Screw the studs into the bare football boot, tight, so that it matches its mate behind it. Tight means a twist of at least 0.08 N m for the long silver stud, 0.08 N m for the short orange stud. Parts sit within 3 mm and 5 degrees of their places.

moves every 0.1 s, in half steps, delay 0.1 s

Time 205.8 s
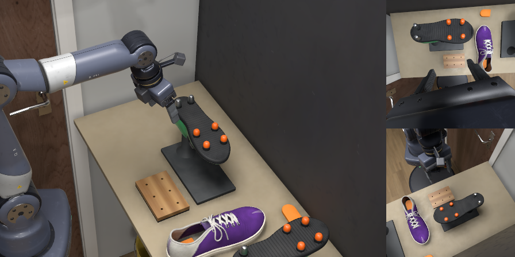C544 R492779552526595515566493426080e403716501

hold
hold
hold
hold
hold
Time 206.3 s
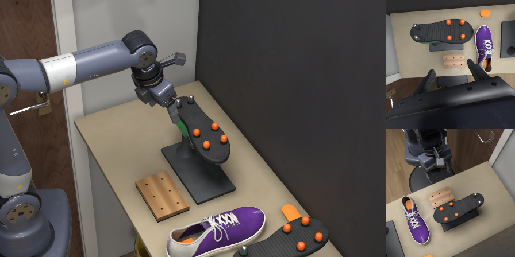C544 R493779552526595515566493426080e403716501

hold
hold
hold
hold
hold
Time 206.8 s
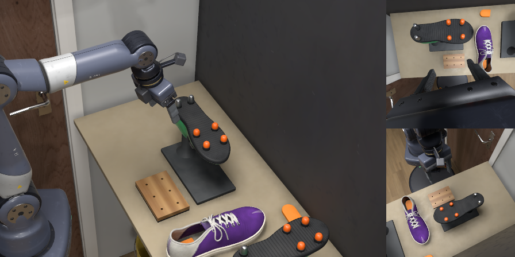C544 R493779552526595515566493426080e403716501

done
